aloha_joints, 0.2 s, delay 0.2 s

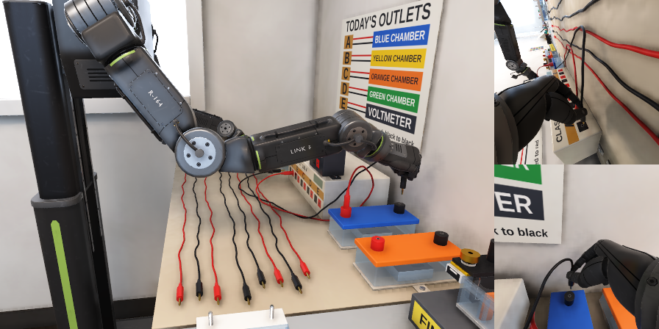R joints 30 14 -1 73 24 -45 30, 696 -258 159, 41 45 -79, 87 -45 20, 0, tips 17 34 104, 14 49 105, 5 37 57, -8 35 51, -18 34 46. L joints 3 42 -35 100 68 -20 -103, 483 160 42, 81 -3 -59, 5 100 1, 0, tips 16 -31 104, 15 -48 105, 6 -37 56, -8 -35 50, -18 -34 45. Torso joints 820. Base. Camera 234 -935 410, 15 94 -30, 99 -15 0
[0.059, 0.729, -0.618, 1.743, 1.189, -0.349, -1.800, 0.00, 0.016, -0.031, 0.104, 0.015, -0.048, 0.105, 0.006, -0.037, 0.056, -0.008, -0.035, 0.050, -0.018, -0.034, 0.045, 0.522, 0.238, -0.020, 1.274, 0.413, -0.781, 0.524, 0.00, 0.017, 0.034, 0.104, 0.014, 0.049, 0.105, 0.005, 0.037, 0.057, -0.008, 0.035, 0.051, -0.018, 0.034, 0.046, 0.820, 0.000, 0.000, 0.000]

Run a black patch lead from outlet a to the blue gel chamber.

[0.098, 0.752, -0.662, 1.718, 1.317, -0.339, -1.908, 0.00, 0.017, -0.037, 0.102, 0.015, -0.042, 0.103, 0.006, -0.037, 0.056, -0.008, -0.035, 0.050, -0.017, -0.034, 0.045, 0.521, 0.239, -0.017, 1.260, 0.430, -0.771, 0.518, 0.00, 0.017, 0.041, 0.101, 0.015, 0.042, 0.103, 0.005, 0.037, 0.057, -0.008, 0.035, 0.050, -0.018, 0.034, 0.045, 0.820, 0.000, 0.000, 0.000]
